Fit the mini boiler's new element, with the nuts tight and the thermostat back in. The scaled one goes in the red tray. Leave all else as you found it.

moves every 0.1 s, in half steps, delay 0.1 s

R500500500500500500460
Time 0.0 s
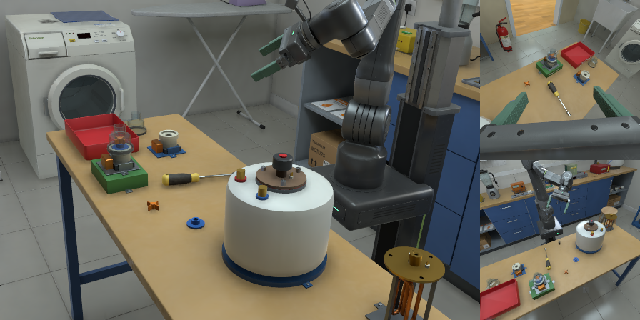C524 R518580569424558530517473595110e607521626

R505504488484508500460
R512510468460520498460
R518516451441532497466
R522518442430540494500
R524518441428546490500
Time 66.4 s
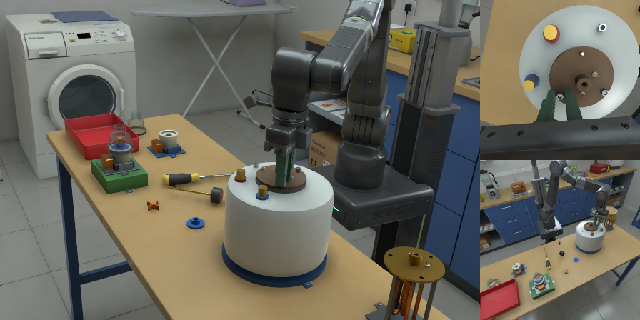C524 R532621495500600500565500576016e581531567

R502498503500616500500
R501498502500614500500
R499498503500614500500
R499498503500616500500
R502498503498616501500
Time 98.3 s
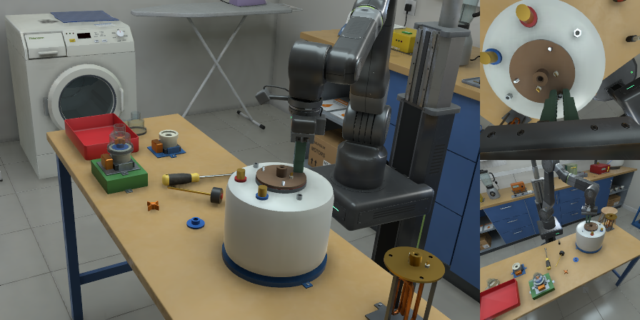C524 R541621511500600500488500599009e588525582

R499500503498384501500
R499500503500392500510
R499500503500432500507
hold
hold
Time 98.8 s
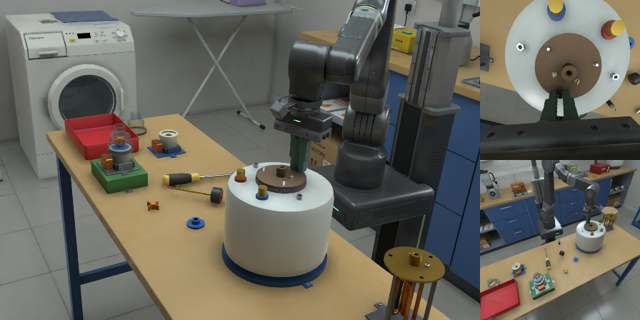C524 R541621511500600500417500556018e588525582

hold
hold
R501498502500548500500
R501498502500596500500
R501498502500614500500
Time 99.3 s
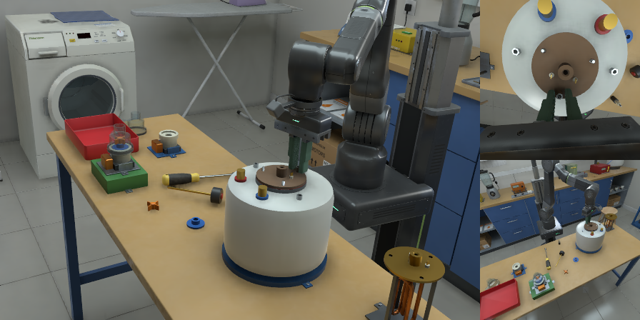C524 R541621511500600500442500582016e588524582

R501498502500616500500
R501500502500616500500
R501500502500616500500
R501498502500616500500
R499498503500616500500
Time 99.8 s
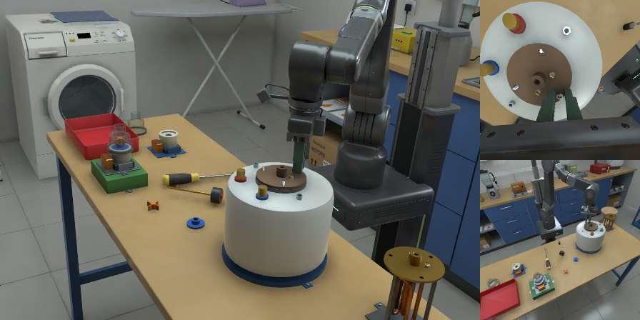C524 R541621511500600500546500589016e588524582

R499498503500616500500
R501500502500616500500
R501500502500616500500
R501498502500616500500
R499498503500616500500
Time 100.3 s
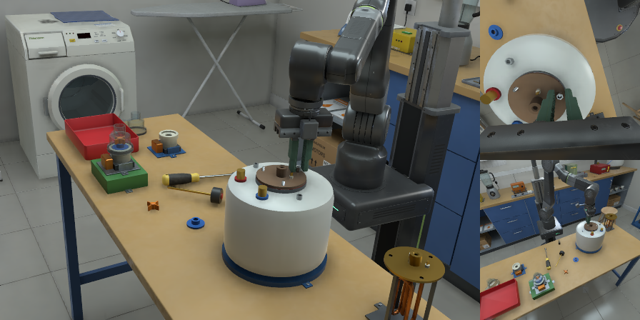C524 R541621511500600500600500500016e588524582

R499498503500614500500
R501498502500614500500
R501498502500616500500
R501500502499616498500
R499500503499616498500
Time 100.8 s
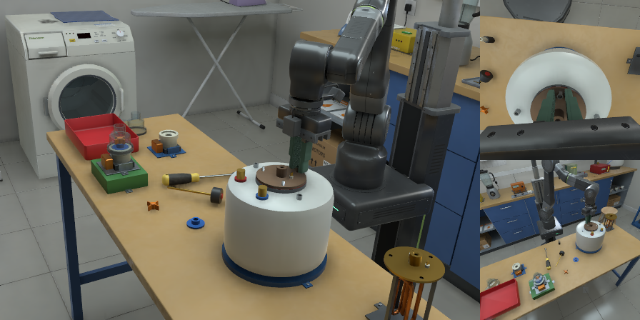C524 R541621511500600500547500412016e588524582

R499498503500616500500
R501498502500616500500
R501498502498616501500
R501498502500616500500
R501498502500616500500
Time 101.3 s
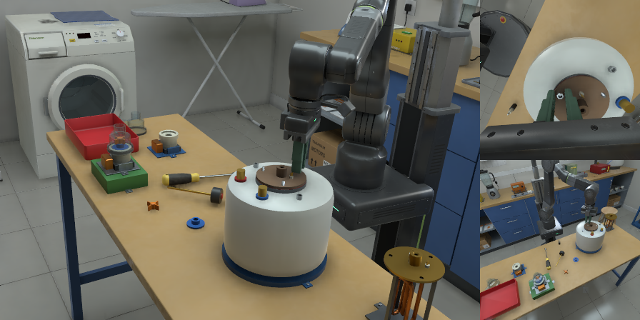C524 R541620512500600500443500418016e588524582

R498500501500608500484
R499500503500566500500
R501500502500524500500
R501498502
hold
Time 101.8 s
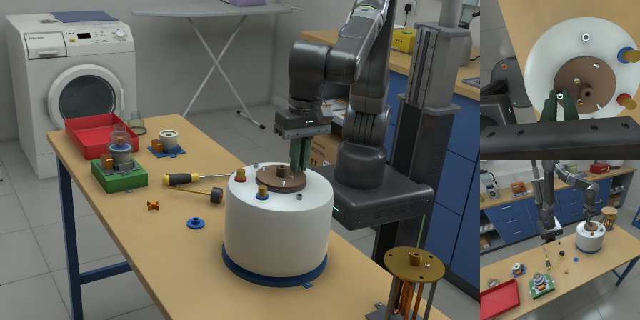C524 R541621511500600500410500457009e588524582

hold
R501498502498450501500
R501498502500402500500
R501498502500386500500
R501498502500386500500
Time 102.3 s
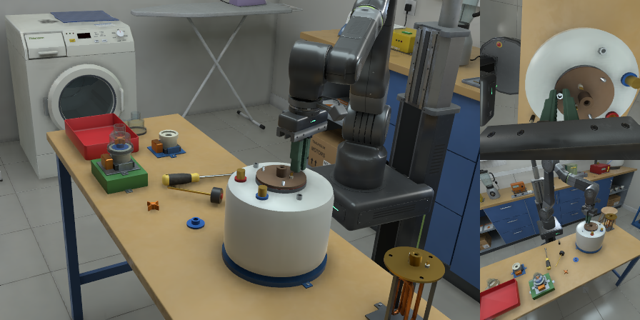C524 R541621511500600500448500415009e588524582

R501498502500384500500
R501498502500384500500
R501498502500384500500
R501498502500384500500
R501498502500384500500
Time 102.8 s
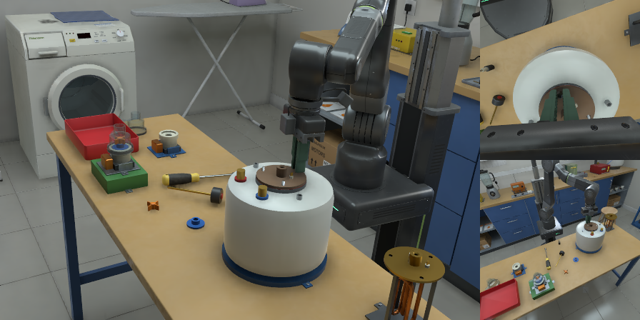C524 R541621511500600500551500414009e588524582

R502500503500384500500
R502500503500384500500
R502500503500384500500
R500500504500386500500
R500500504500386500500
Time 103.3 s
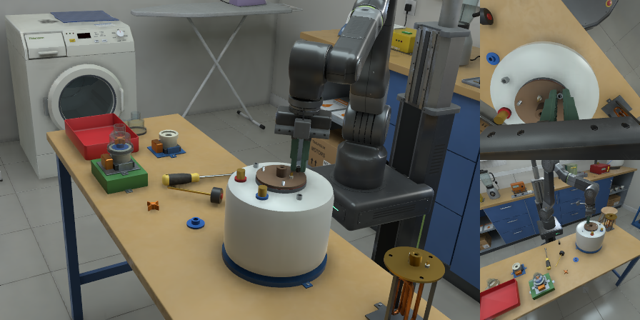C524 R541620511500600500600500506009e588524582

R499500503501384502500
R499500503501384502500
R499500503500384500500
R499500503500384500500
R499500503500384500500
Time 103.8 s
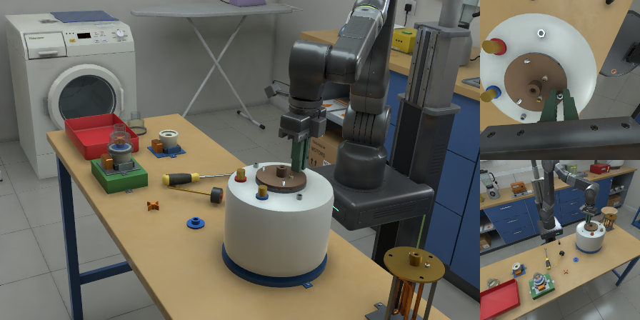C524 R541620511500600500541500591009e588524582

R499500503500384500500
R499500503500384500500
R499500503500384500500
R499500503500384500500
R499500503498392501510
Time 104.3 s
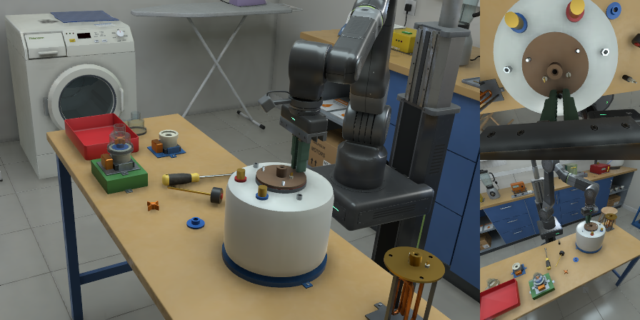C524 R541620511500600500438500578009e588524582

R499500503498434501507
R499500503500476500500
hold
hold
hold
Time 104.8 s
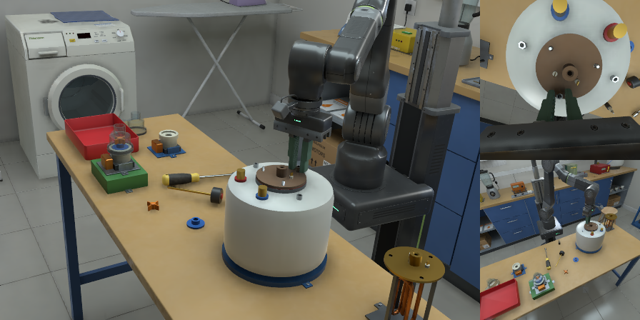C524 R541621512500600500417500556016e588524582

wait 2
R501498502500548500500
R501498502500594500500
R501498502500610500500
R501500502500610500500
R501500502500610500500
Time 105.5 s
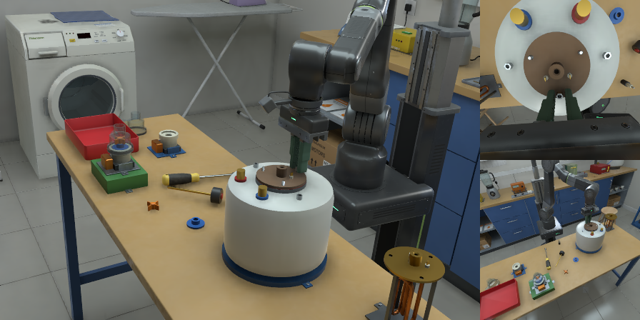C524 R541620511500600500469500595016e588524582

R501498502500610500500
R499498503500612500500
R499498503500612500500
R501500502500610500500
R501498502500610500500
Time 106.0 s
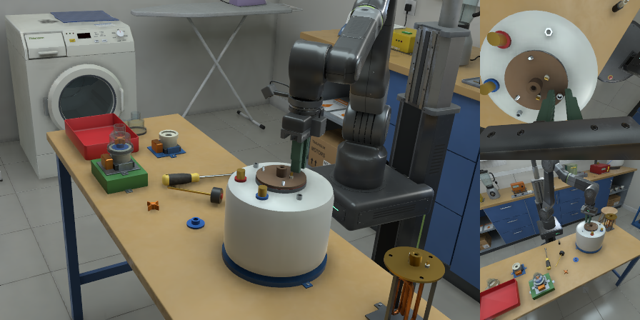C524 R541620512500600500567500575016e588524582

R501498502500612500500
R499498503500612500500
R499500503500610500500
R500500500500610500500
R501498502500612500500
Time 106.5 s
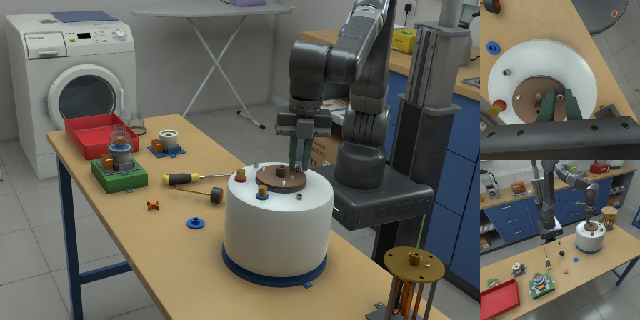C524 R541620512500600500598500480016e588524582

R501498502500612500500
R499498503500612500500
R501498502498610501500
R501498502498610501500
R501500502499604498484
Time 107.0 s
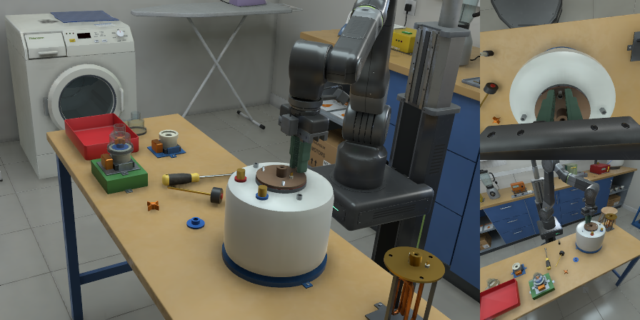C524 R541620511499600500531500405016e588524582

R499500503499566498500
hold
hold
hold
hold
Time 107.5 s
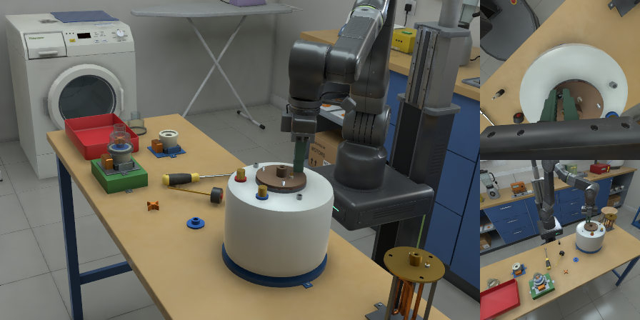C524 R541620511500600500492500400009e588524582

R501498502500456500500
R501498502500412500500
R501498502500396500500
R499498503500394500500
R499498503500394500500
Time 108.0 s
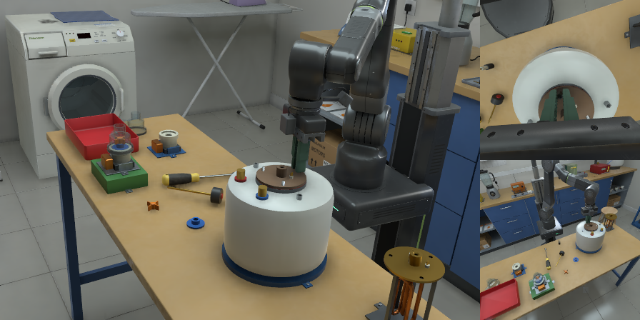C524 R541620511500600500552500415009e588524582

R499498503500394500500
R501498502500394500500
R501498502500394500500
R501498502500394500500
R501498502498394501500
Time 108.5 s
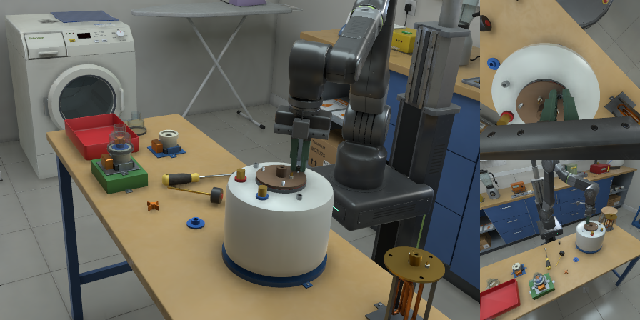C524 R541620511500600500600500498009e588524582

R499498503498394501500
R499498503500394500500
R501498502500394500500
R501498502500394500500
R501498502500394500500
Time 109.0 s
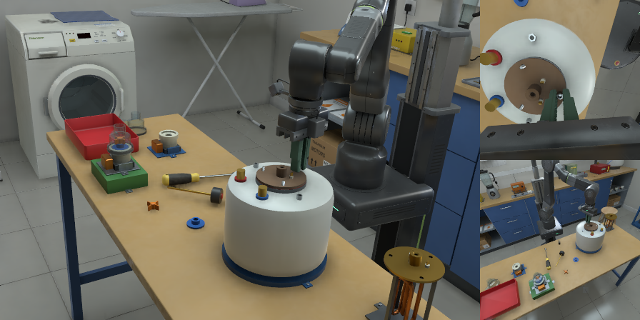C524 R541620511500600500556500583009e588524582

R501498502500394500500
R501498502500394500500
R501498502500394500500
R499498503500394500500
R499498503500402500500
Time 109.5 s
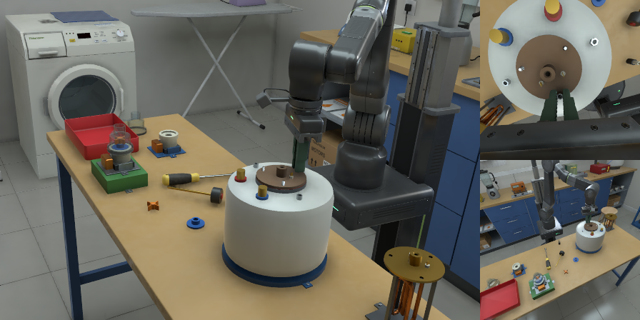C524 R541620511500600500461500592009e588524582

R501496502498438501500
R501494502
R501494502500496500500
R499496503
hold
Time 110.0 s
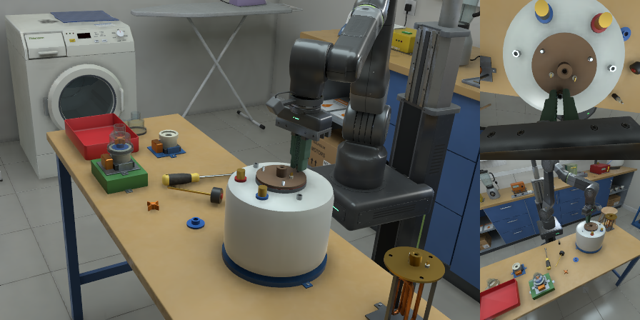C524 R541619511500600500429500571009e588524582

hold
R502492503500524500500
R505484504500550500500
R508486507500572500500
R514494508500588500500
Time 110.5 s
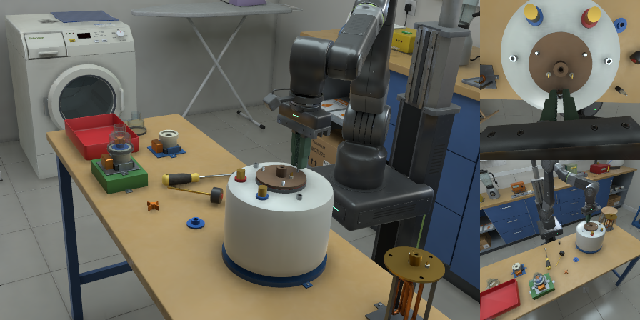C524 R541617512500600500449500586009e589524584

R518498511500594500500
R519500513500598500500
R518500515500600500500
R517502514500598500500
R517504514500594500500
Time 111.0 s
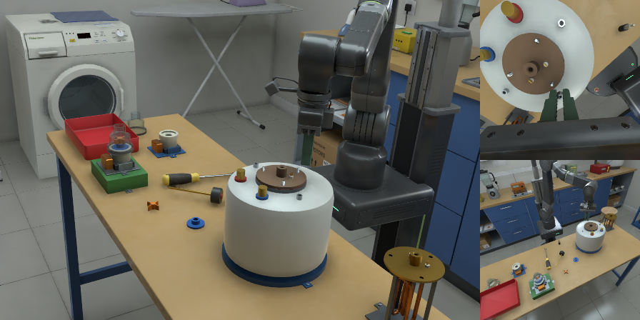C524 R546617515500600500537500593009e591523588

R516508512500590500500
R511514508500572500500
R507522505499552498500
R502528503499536498500
R499528503500526500510
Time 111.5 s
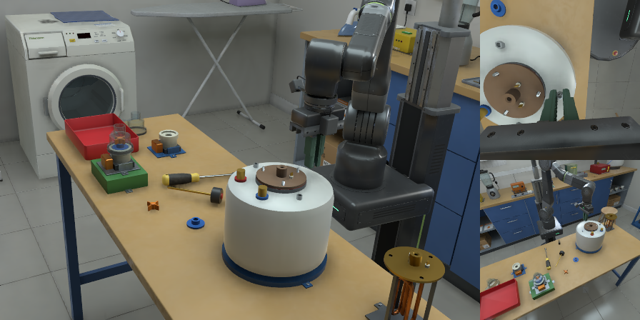C524 R549622516500600500586500550009e592523588

R501516502500516500500
R501504502
hold
hold
hold
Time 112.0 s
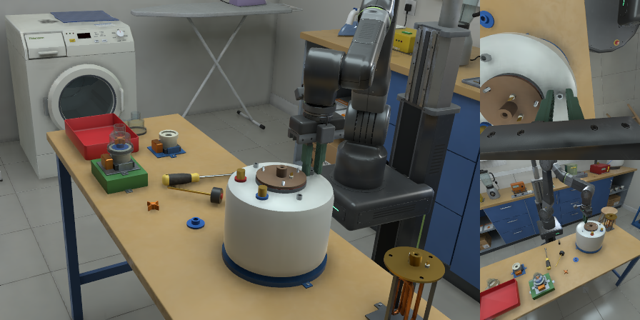C524 R549625516500600500591500542019e591523587

R497474499497508504517
R494454497495520507500
R481454490486542517500
R474470487481564522500
R473478485473576522500
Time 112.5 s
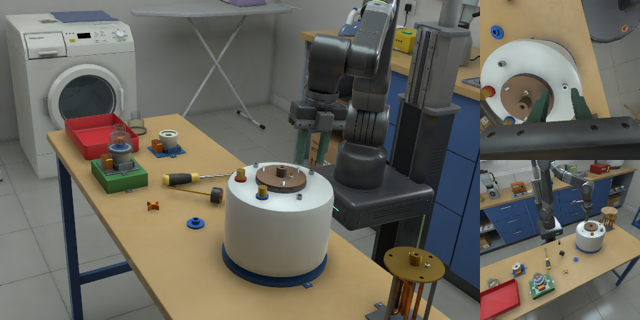C524 R546617514489599493599512512036e594522592

R471478484468578520500
R471478484464576518500
R472478483460576515500
R472478483455574514500
R472478486451570511500
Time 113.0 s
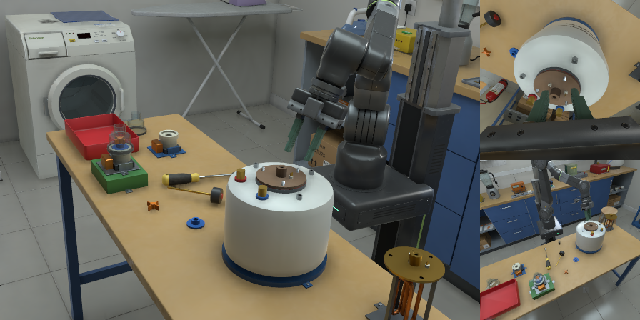C524 R538611510462590478577517439036e596521598

R475480489456560507500
R481484490464546504500
R490490494477526504500
hold
hold
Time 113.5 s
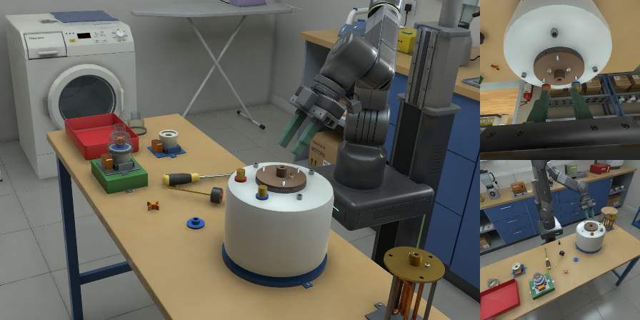C524 R534608507449581470551500414036e597520600

hold
hold
hold
R498500501
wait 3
R495518498
R490538494
R487540493
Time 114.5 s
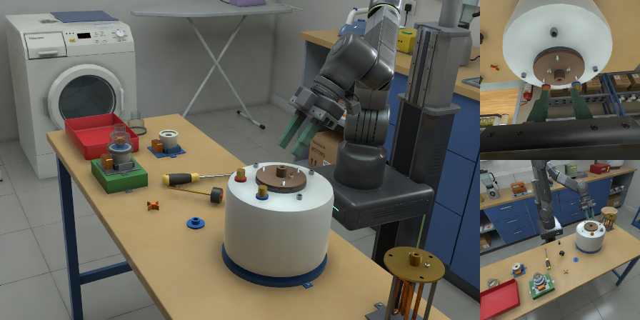C524 R533610507449581470551500414036e596521597

R488532495
R488526495
R490524494
R494514497
hold
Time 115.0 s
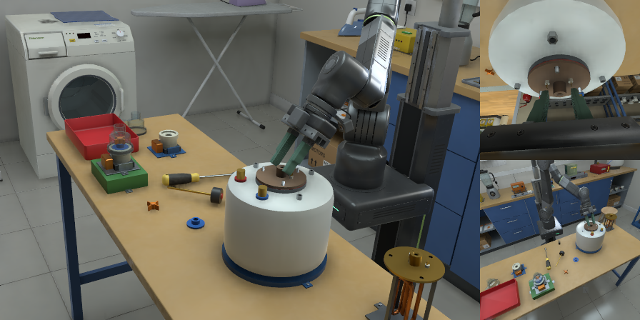C524 R530619505449581470551500414036e594522591

hold
R501498502499500498464
R501500502
R499500503500500500500
hold
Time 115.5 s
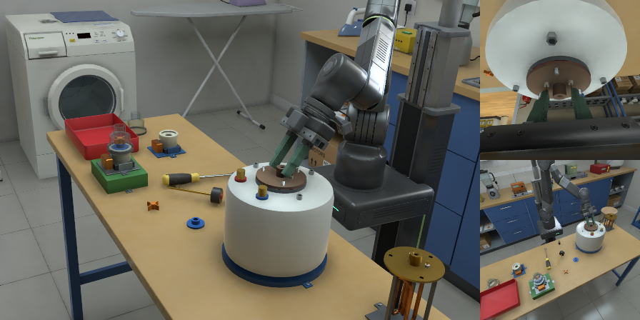C524 R530619505450581470551500414036e594522591

hold
R501498502
hold
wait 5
R501480502
R501462502
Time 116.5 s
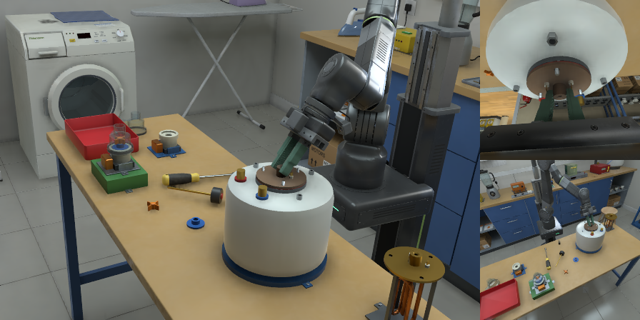C524 R530619505450581470551500414020e594522592

R501444502
R501430502
R501410502
R501396502
R501388502
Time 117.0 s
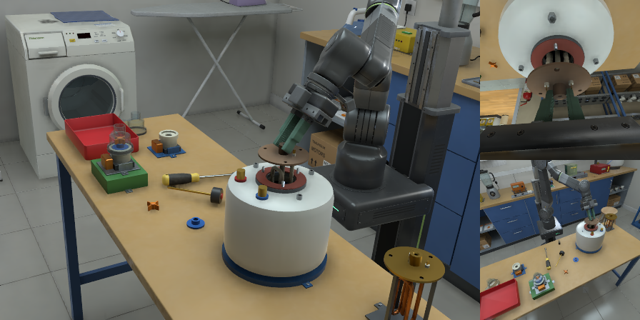C524 R530601505450581470551500414020e597520601

R497392506501500502500
R476412527509492504500
R453438554517484506500
R431466580525478509500
R419484596533474509500
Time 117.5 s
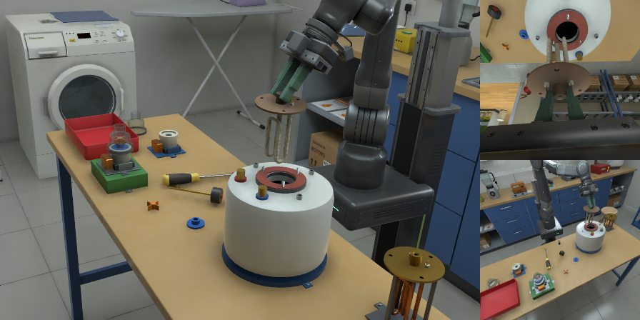C524 R523578513450583474558510419020e598520608

R413494602534472508500
R413496602536470507500
R414496604536470507500
R414494604538470506500
R414496604537470504500
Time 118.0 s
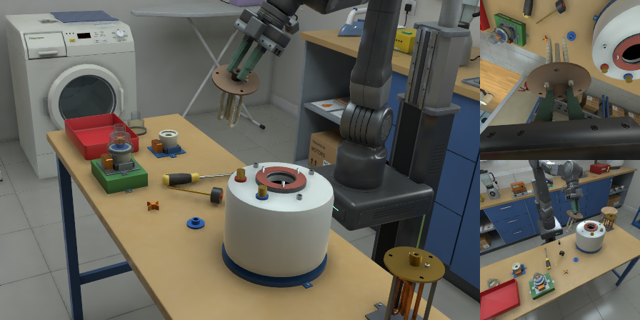C524 R500577540450586488576537446020e597520608

R414500604536468503500
R414506604538468502500
R413512602538470502500
R415520598537472500500
R420526598536472498500
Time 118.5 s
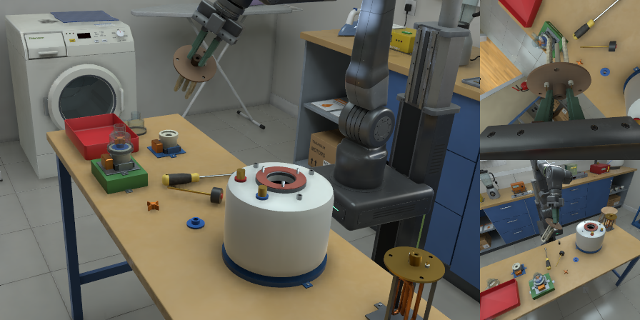C524 R476579567450587502586549486020e588521603

R420534595534472499500
R421538593533472497500
R426544590535472497500
R427550587532474496500
R429554586532474496500
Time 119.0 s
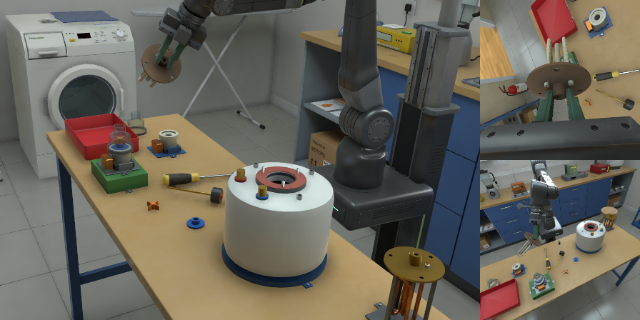C524 R455590592451586515586545524020e570524601

R429556586532474496500
R431556585531476494500
R431556585530476492500
R428556584532476491500
R428556584533476493500
